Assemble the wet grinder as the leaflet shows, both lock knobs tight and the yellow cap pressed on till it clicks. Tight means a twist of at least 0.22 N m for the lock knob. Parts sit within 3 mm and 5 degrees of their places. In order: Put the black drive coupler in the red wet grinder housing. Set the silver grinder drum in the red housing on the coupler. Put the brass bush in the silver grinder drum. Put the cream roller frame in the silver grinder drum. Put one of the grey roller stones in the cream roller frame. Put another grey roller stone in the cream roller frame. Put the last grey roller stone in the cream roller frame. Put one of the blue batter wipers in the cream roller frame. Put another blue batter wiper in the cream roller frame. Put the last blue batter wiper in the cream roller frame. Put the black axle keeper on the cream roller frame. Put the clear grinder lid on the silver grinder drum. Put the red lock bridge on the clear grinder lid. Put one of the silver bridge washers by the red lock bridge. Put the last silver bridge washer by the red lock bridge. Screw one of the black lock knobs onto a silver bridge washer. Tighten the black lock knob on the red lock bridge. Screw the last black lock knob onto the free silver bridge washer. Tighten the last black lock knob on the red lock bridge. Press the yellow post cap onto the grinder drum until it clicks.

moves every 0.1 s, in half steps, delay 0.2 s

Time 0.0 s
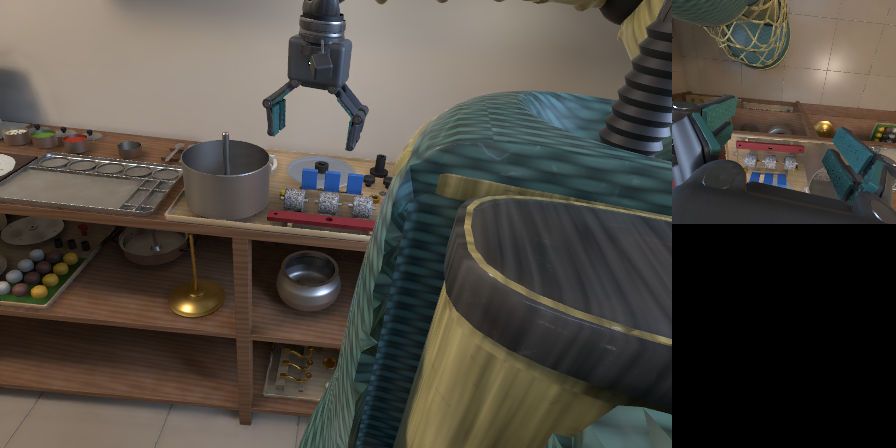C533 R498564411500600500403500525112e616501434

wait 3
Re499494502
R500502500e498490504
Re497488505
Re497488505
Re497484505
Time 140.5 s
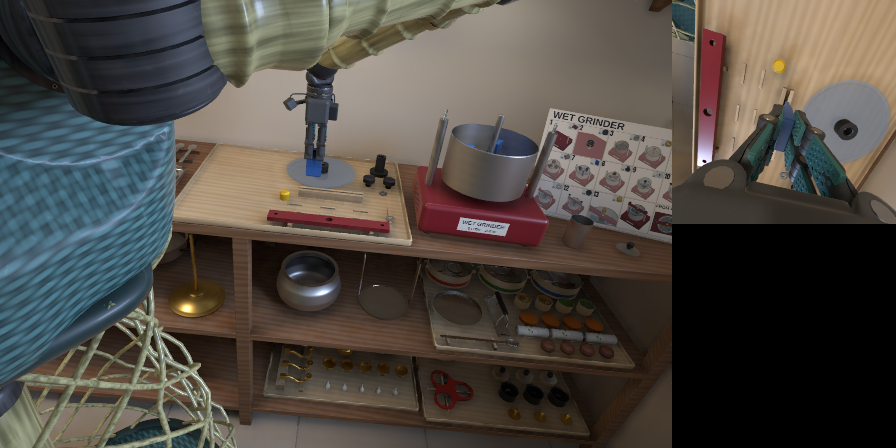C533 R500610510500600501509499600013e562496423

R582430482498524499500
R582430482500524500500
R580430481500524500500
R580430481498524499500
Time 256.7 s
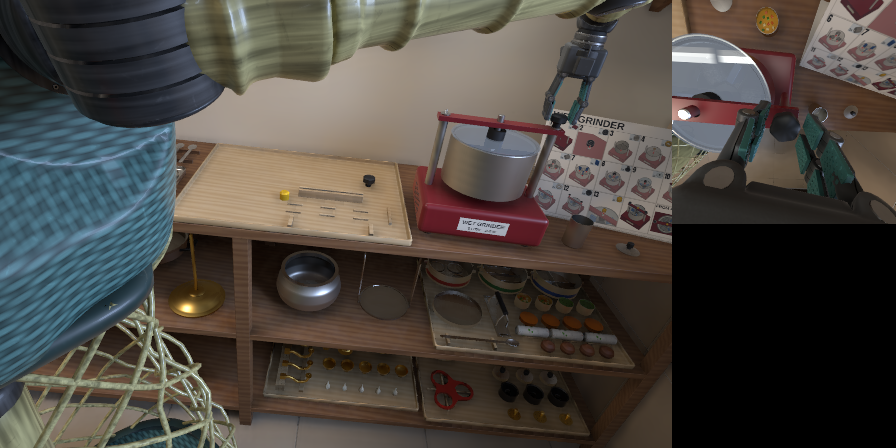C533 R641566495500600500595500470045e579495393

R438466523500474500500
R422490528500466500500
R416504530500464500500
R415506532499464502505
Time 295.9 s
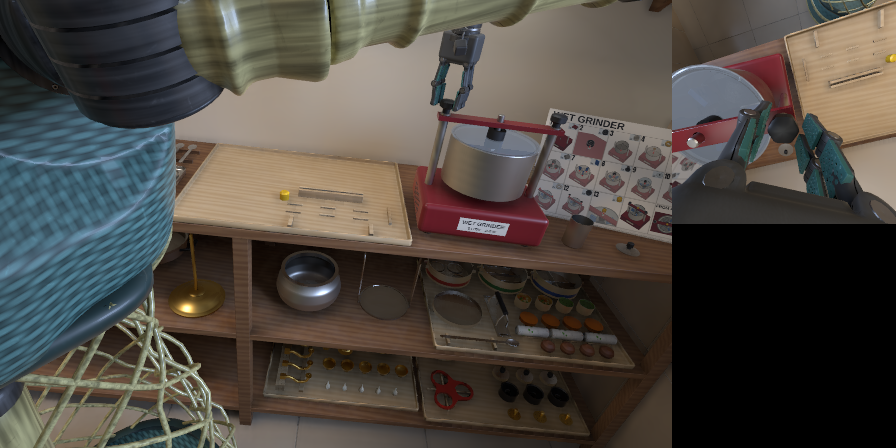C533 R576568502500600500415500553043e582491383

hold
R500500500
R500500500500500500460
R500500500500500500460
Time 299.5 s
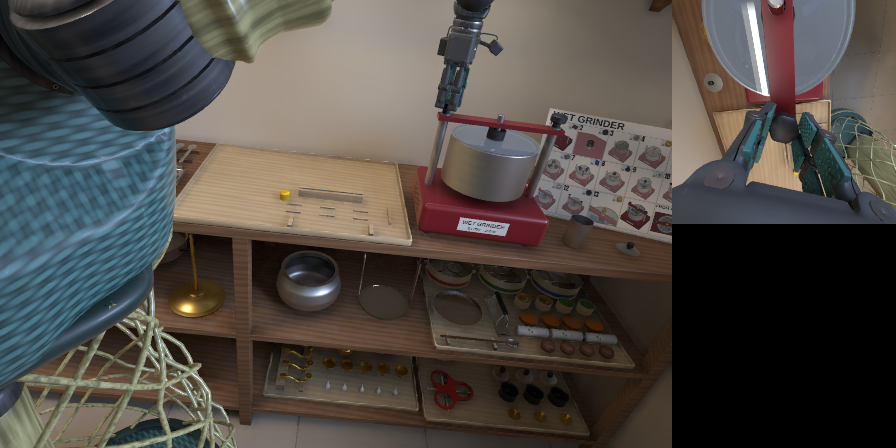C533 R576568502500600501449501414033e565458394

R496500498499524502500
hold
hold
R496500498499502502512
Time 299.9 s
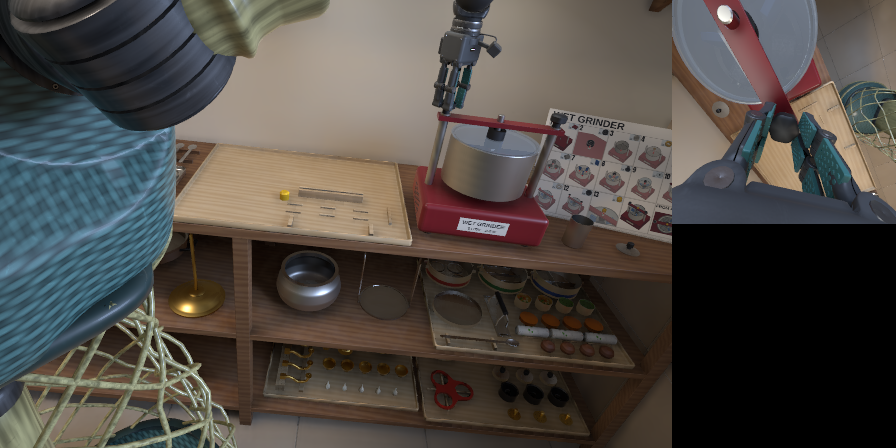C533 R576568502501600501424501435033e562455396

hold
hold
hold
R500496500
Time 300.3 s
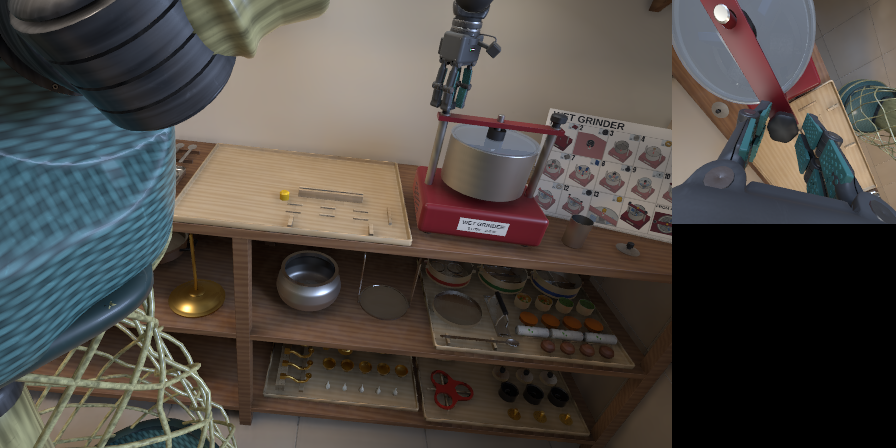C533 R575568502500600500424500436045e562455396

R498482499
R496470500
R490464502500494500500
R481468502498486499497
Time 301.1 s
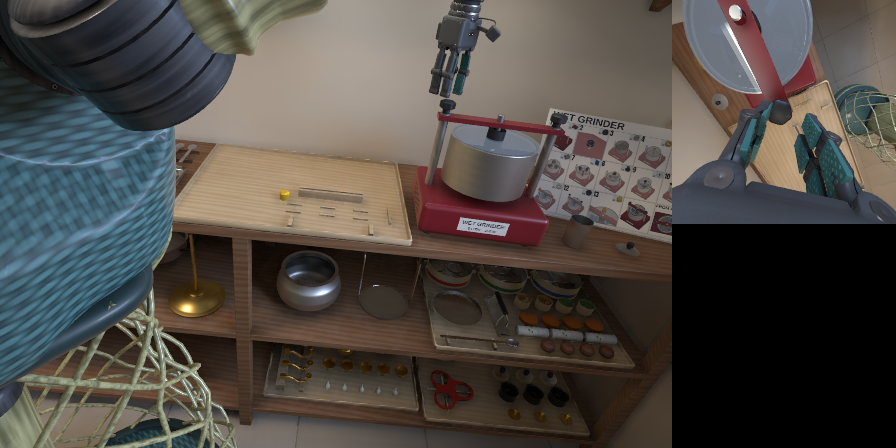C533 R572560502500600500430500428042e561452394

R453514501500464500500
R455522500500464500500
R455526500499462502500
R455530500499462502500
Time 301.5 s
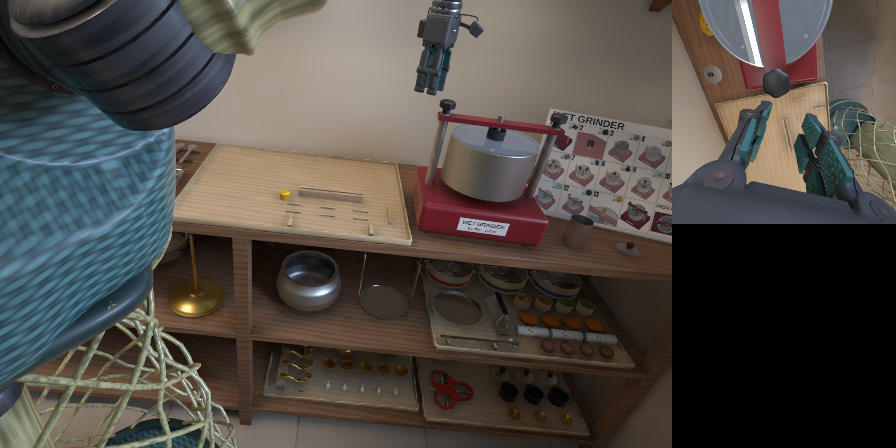C533 R562560503501600500452500412042e560451395

R455532500502464501500
R455530500502464501495
R455532500500464500500
R455532500500464500500
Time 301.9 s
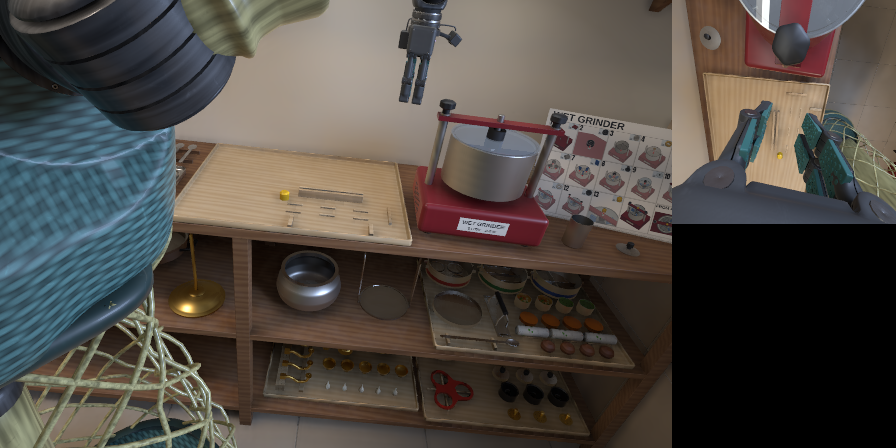C533 R552567503500600500478500402042e561455397

R455532500499464502500
R456530499500464500500
R454532498500464500500
R455530500502462501500
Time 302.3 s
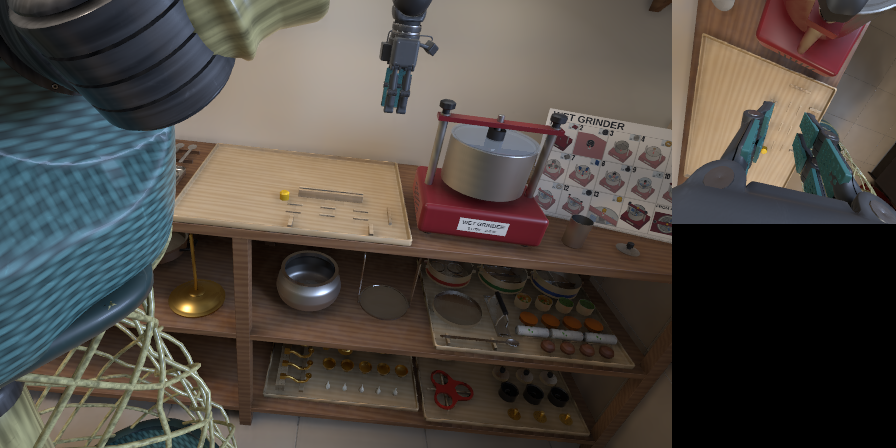C533 R543574504500600500506500400037e562458400

R455532500501464503500
R456532499499464502500
R457532501500464500500
R455532500500464500500
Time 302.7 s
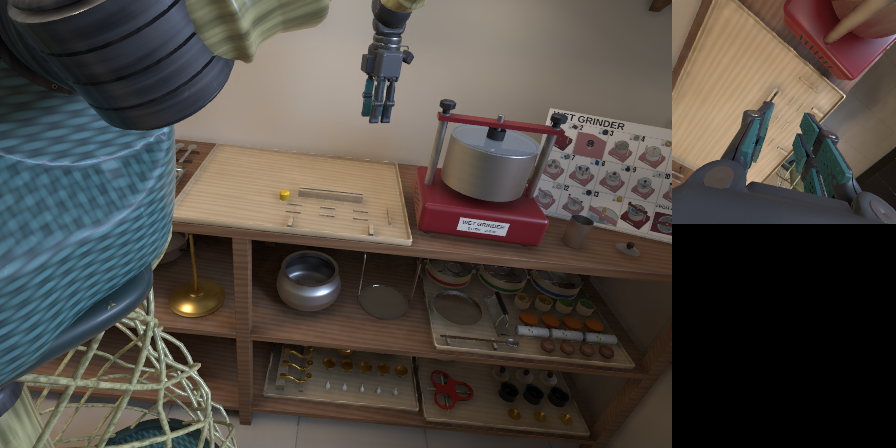C533 R533581504500600500533500406037e562462404

R453532500500462500500
R455530500502462501500
R456530499502464501500
R456532499500464500496
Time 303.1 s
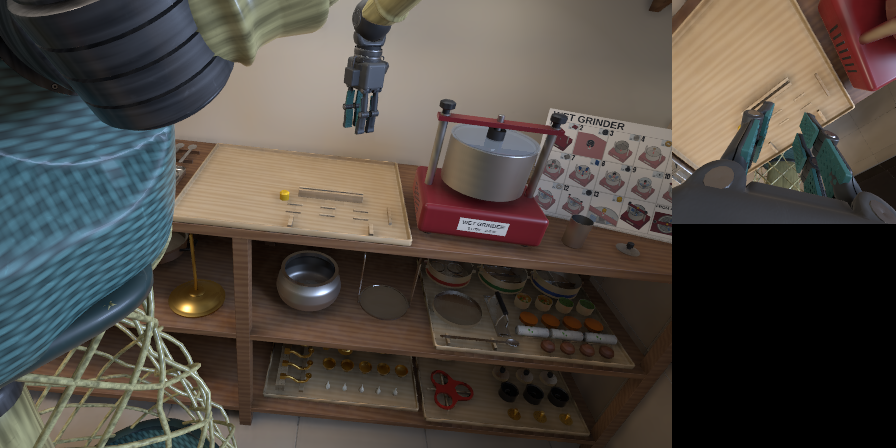C533 R523588504500600500558500419037e561467409

R455532500500464500500
R454532502500464500500
R455532500500464500500
R456530499500464500500
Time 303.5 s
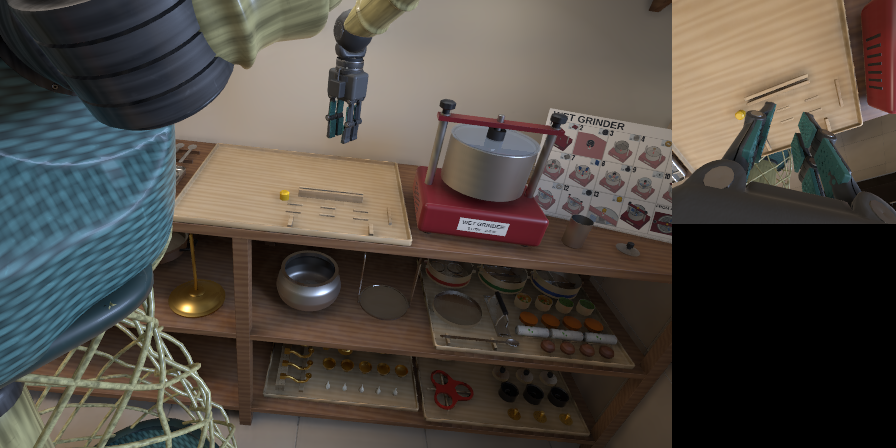C533 R514595504500600500578500438033e559471415

R456532499499464502500
R455532500502462501500
R455532500502464501500
R456530499500464500500
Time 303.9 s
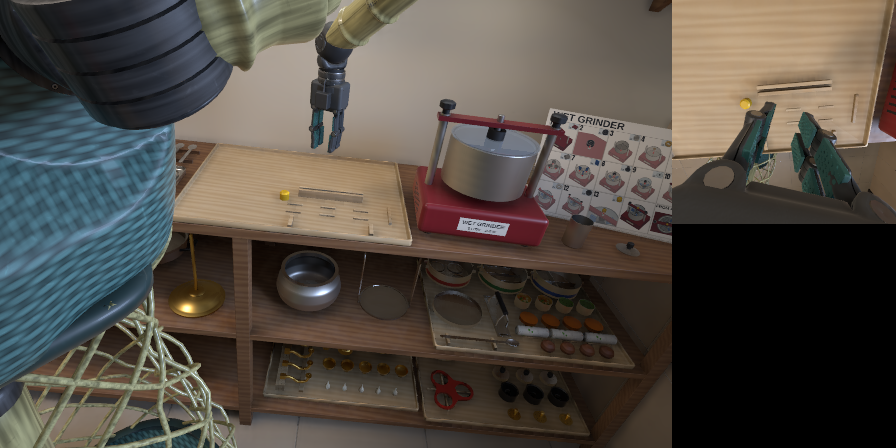C533 R504602504500600500592500462033e557476421

R455530500500464500500
R453532500500462500500
R455532500500464500500
R458532499500464500500
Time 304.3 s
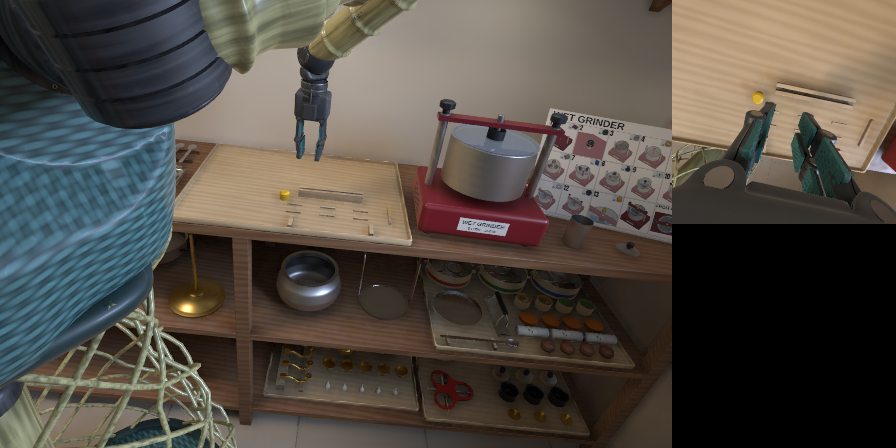C533 R494609504500600500599500489033e554481427

R461538499501466503500
R464546500501470503500
R473552500500480500500
R485552499500488500500
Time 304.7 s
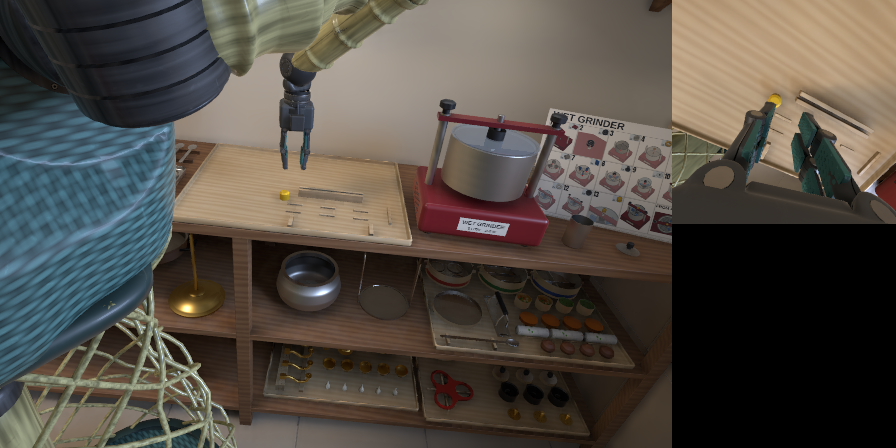C533 R485617504500600500599500516033e550487433

R491542500500494500500
R496530498
R498520499
R500514500
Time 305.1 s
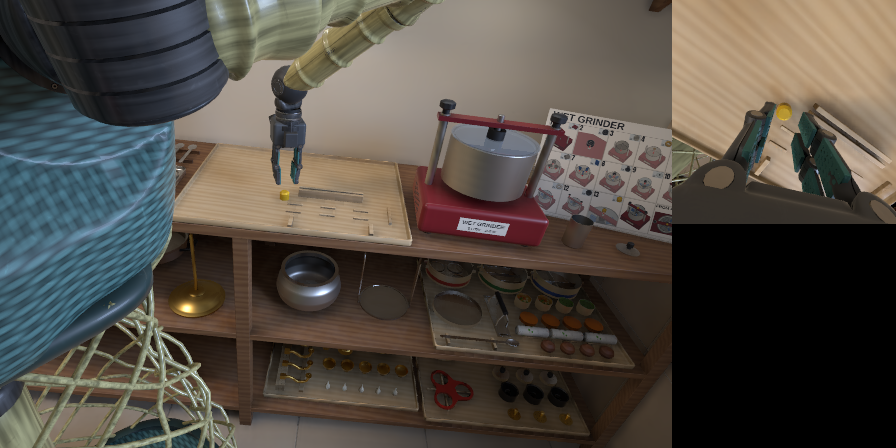C533 R481628504500600499596500527033e548495438

R500508500
R500506500
hold
hold
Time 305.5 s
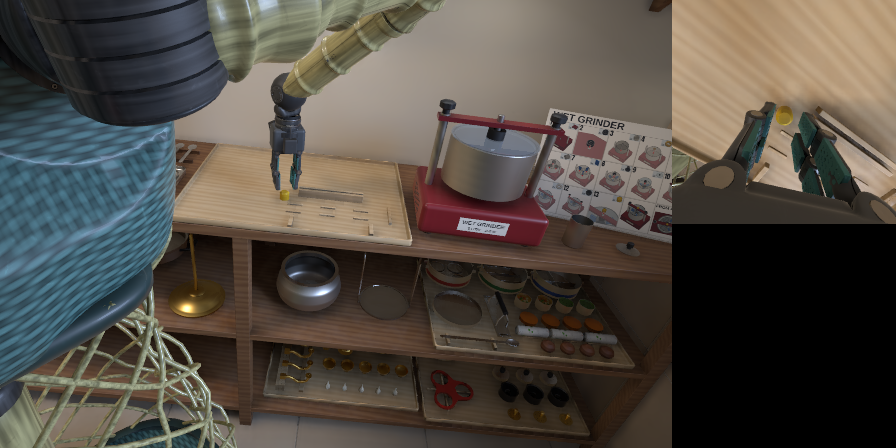C533 R481631504500600500596500527033e547497439

hold
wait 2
R499512502502498501500
R498526504
R496530503
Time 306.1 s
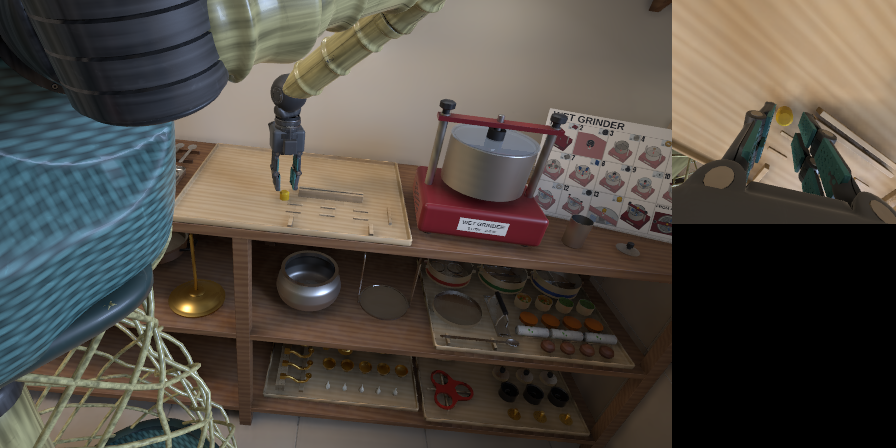C533 R481632504500600500596500527033e547498439

R496528503
R499522502
R500514500
R501508498
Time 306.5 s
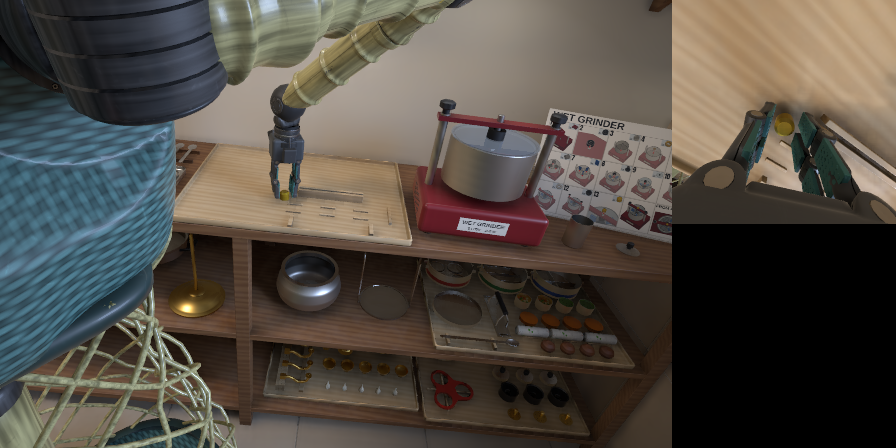C533 R481638505499600500596500528033e546502441

R501506498
R500504500
hold
hold
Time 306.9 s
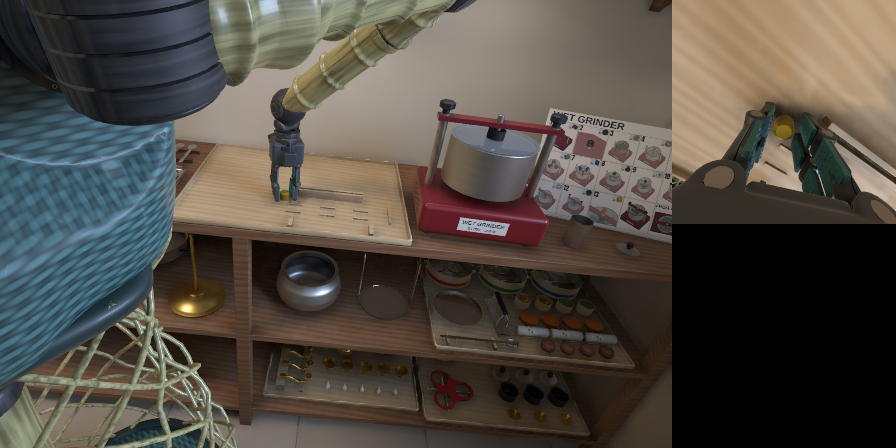C533 R481640505500600500596500528033e546503441

R498500499501500498467
hold
hold
hold
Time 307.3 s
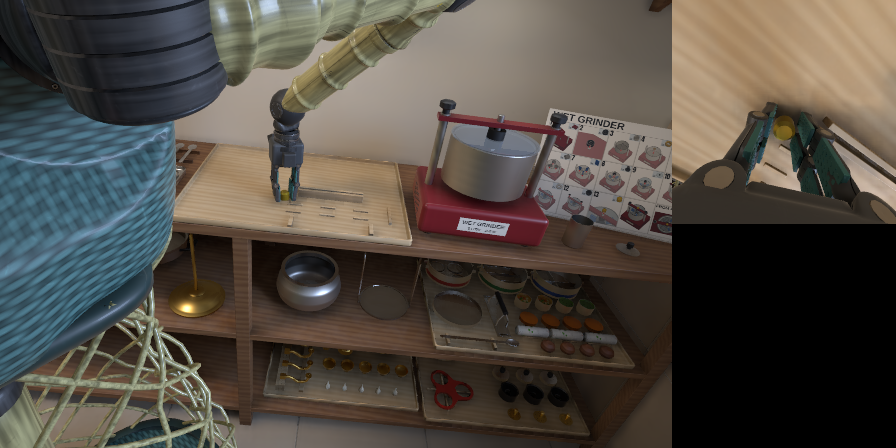C533 R481640505500600501596500528023e546503442

hold
hold
R500484500
R504466500
R515442496
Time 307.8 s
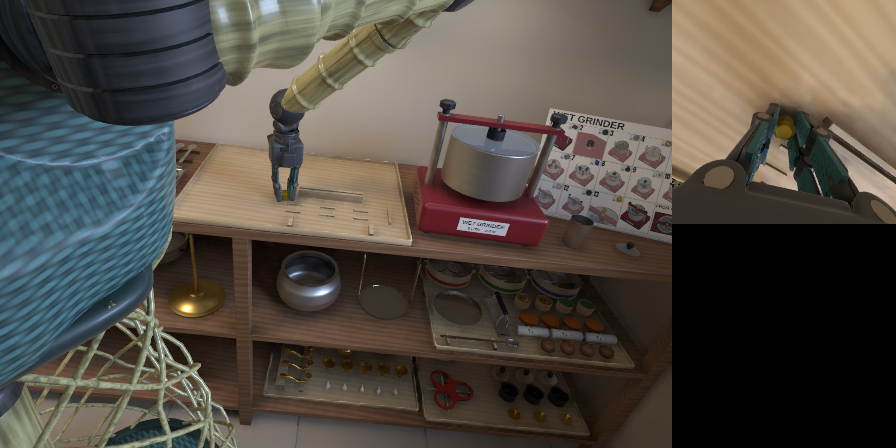C533 R481640505500600501596500528023e546503442

R530426493
R550424489
R568432484
R580440481497500501500
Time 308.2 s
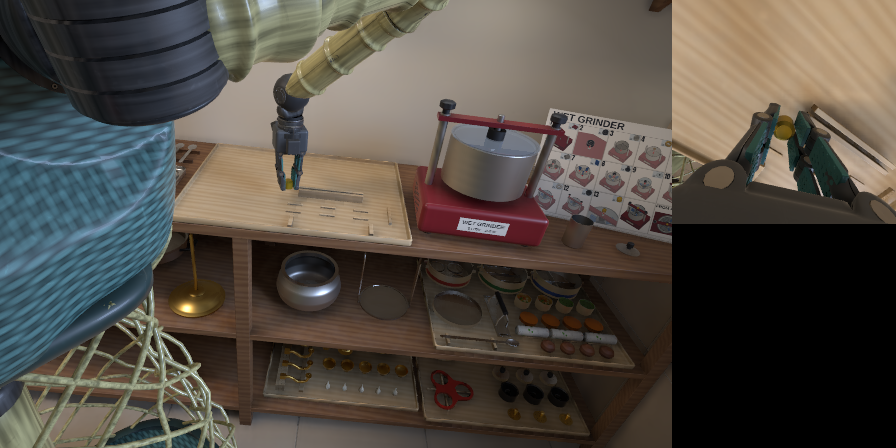C533 R484629504500600501596499528023e549495437

R585446481
R587446482
R585446481
R585446481
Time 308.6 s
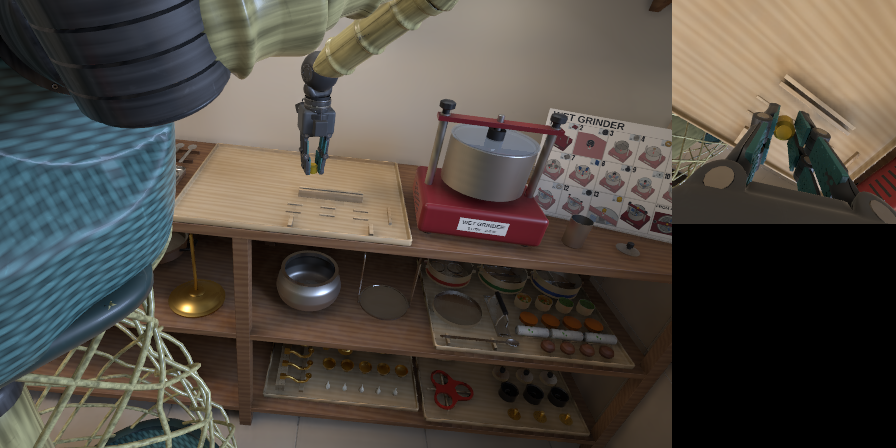C533 R501615500500600501596500528023e559486423

R586446480
R587446480
R586446480498502499500
R585446481
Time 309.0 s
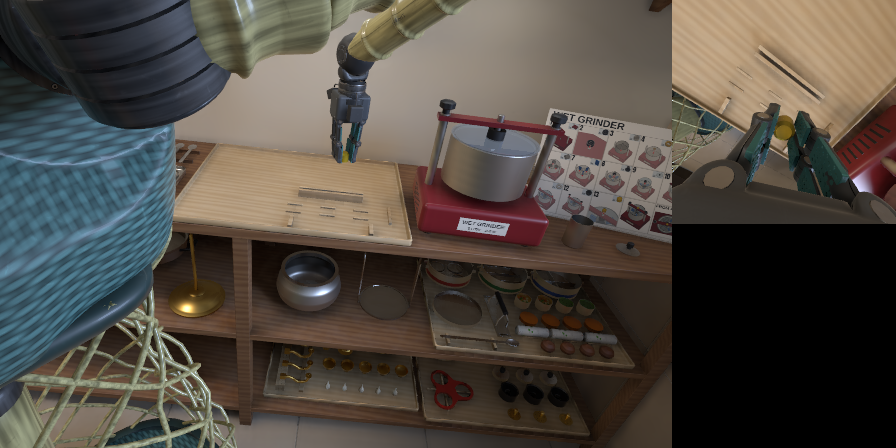C533 R520603495500600501596500528023e568480407

R584446483
R584446483
R585446481
R587448482
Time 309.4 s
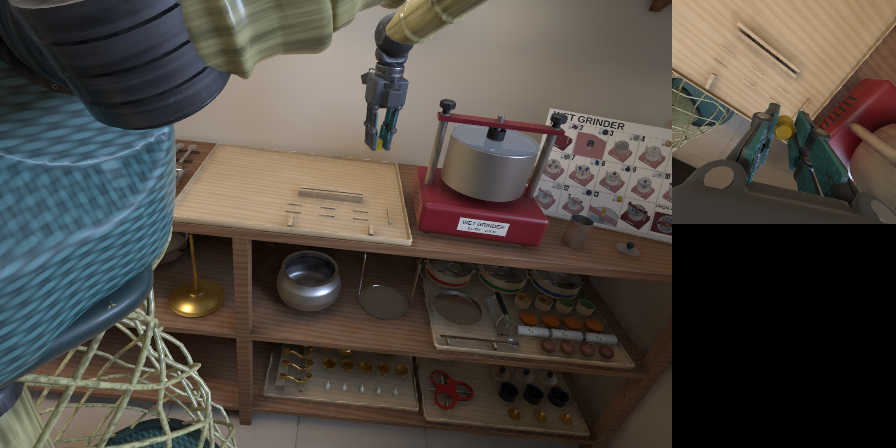C533 R538591491500600500596500527023e574476392

R588450485
R589450490
R591454496
R594460499
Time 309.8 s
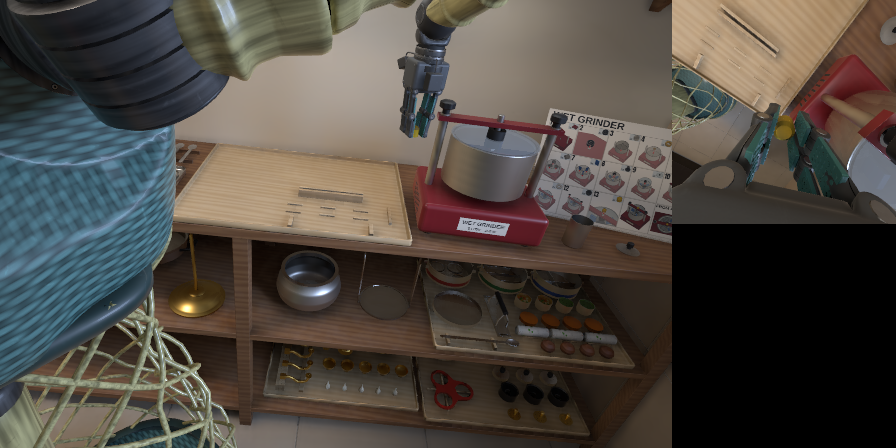C533 R558580487499600500596501527023e578473379

R594462504
R595466506
R597470512
R592476516
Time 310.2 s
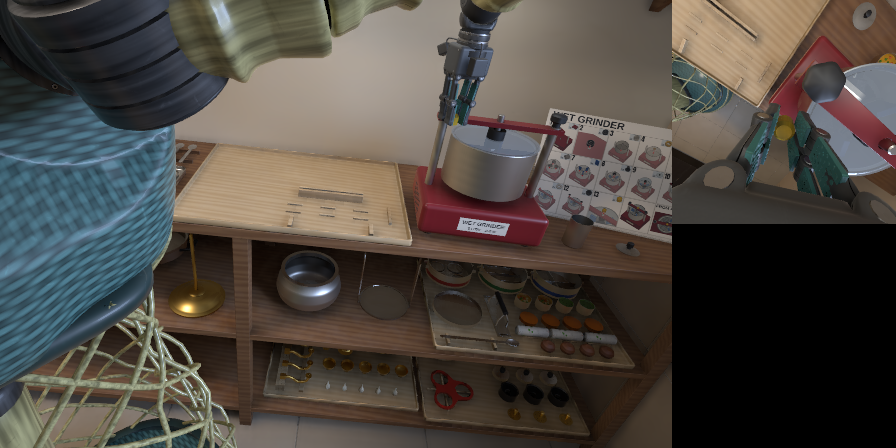C533 R578570486499600500596501527023e580474373

R584480519
R569486518
R556490514
R539494510
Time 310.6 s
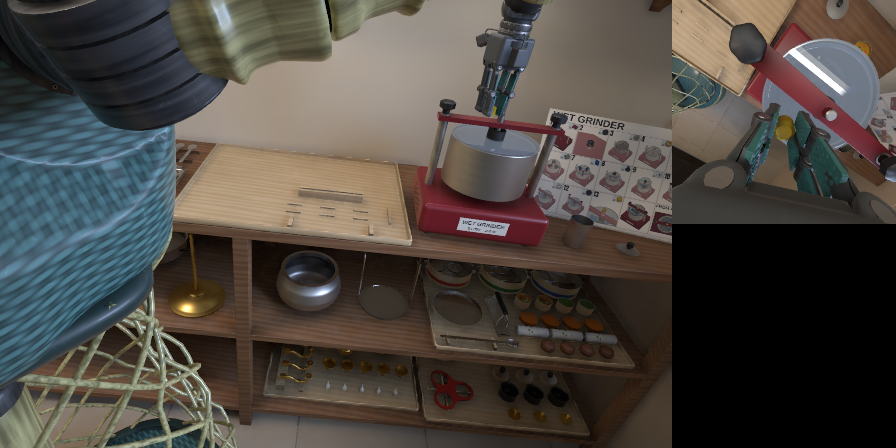C533 R598565489499600500596501527023e580476374

R527494509
R517496506
R511496505
R507498504
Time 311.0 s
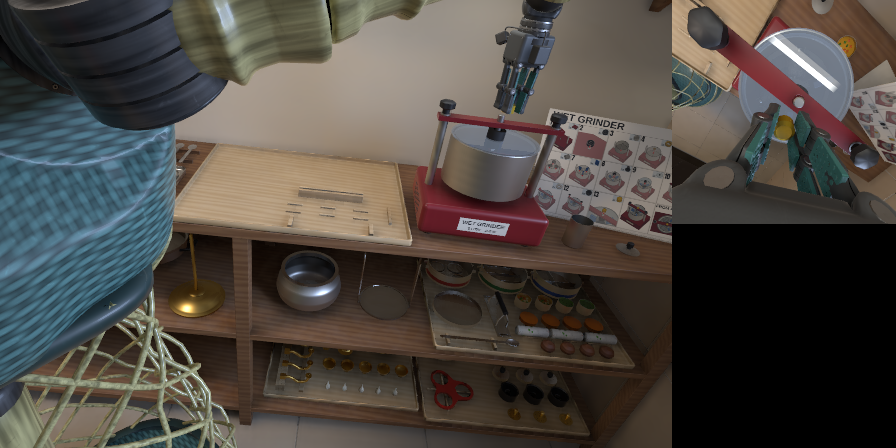C533 R608563491499600500596501527023e580478378

R505496503
R502498501
hold
hold
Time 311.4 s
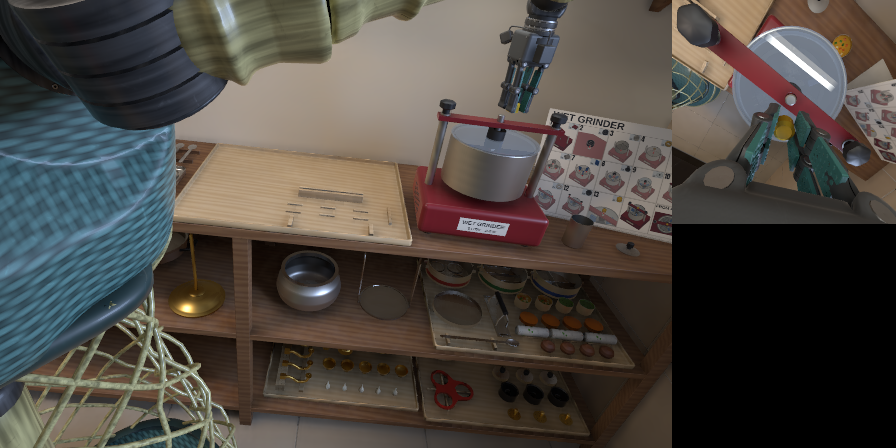C533 R611563492500600500596500527022e580479379

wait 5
R497498501
hold
hold
hold
R495500511
R492500525
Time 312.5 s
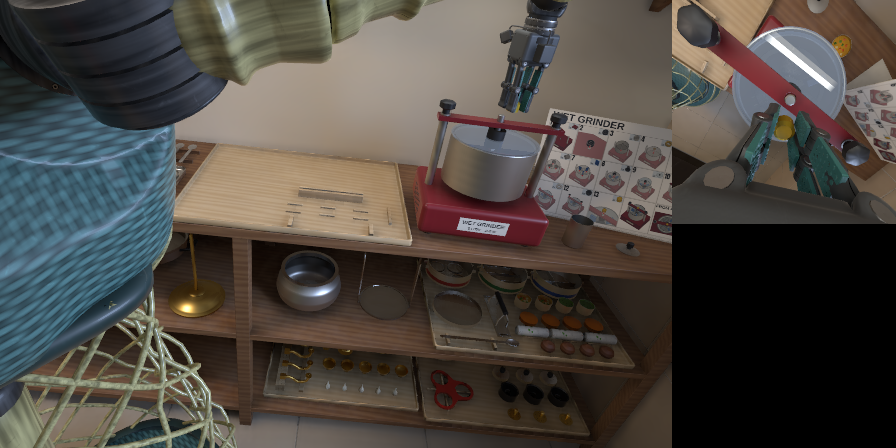C533 R611562492500600500596500527022e580479379

R489504532501498498500
R490510531
R493518519
R496522507
